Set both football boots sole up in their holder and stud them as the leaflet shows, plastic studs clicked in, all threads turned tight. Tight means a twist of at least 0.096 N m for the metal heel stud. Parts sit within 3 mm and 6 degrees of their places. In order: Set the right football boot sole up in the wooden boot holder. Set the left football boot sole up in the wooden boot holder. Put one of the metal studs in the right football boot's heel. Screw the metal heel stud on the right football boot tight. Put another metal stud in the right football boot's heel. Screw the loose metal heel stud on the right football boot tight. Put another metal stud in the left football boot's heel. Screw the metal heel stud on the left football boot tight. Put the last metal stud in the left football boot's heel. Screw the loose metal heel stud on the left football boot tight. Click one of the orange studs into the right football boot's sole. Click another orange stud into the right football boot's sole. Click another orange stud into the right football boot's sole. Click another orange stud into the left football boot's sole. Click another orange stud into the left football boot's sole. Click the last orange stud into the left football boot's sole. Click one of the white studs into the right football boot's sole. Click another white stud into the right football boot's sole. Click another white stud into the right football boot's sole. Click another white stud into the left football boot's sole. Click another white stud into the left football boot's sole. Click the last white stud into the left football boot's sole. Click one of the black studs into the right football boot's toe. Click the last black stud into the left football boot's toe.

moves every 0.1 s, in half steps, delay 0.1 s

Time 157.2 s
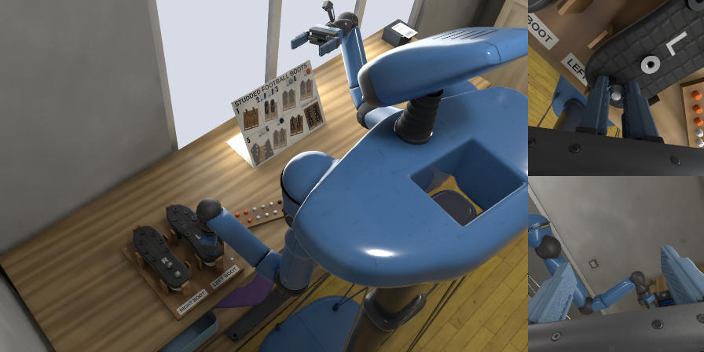C552 R541738556436487424424524560094e599786535 L469869455499600500514500599019e532822405

hold
L500500500500502498510
L500500500500502500506
hold
hold
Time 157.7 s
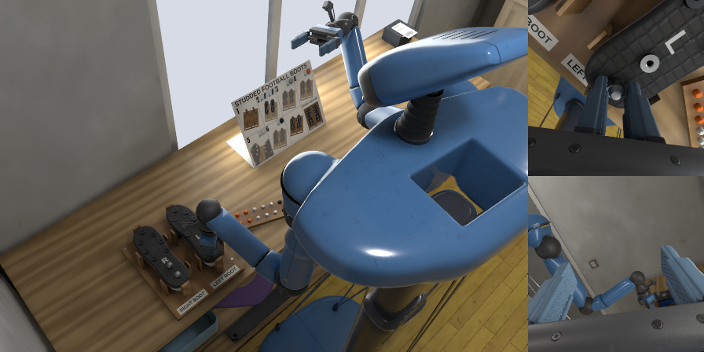C552 R541738556436487424424524560094e599786535 L469869455500600500515500599029e532822405

hold
hold
L500494500
L500488500
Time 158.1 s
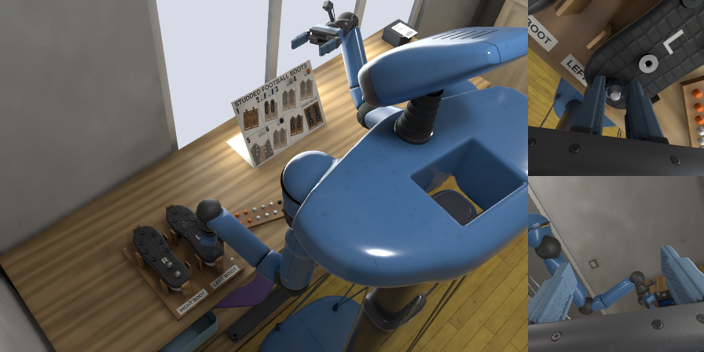C552 R541738556436487424424524560094e599786535 L469869455499600500515500599025e532822405

L502480502
L505472505500498498500
L514468514500496498500
L526468526500494500500
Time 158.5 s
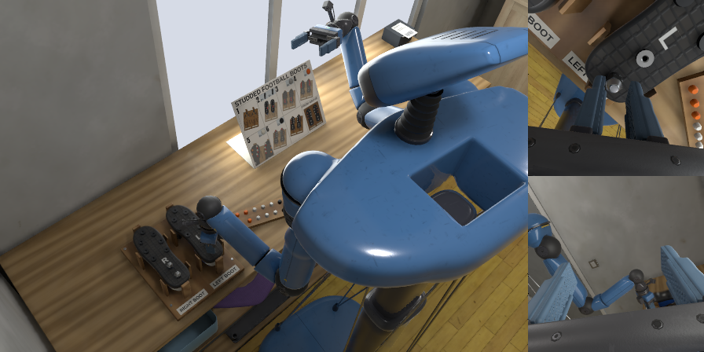C552 R541738556436487424424524560094e599786535 L470865455500600500515500599025e531822406

L541476540500492500500
L552490556500488500500
L561502566500486500500
L568512571500486500500
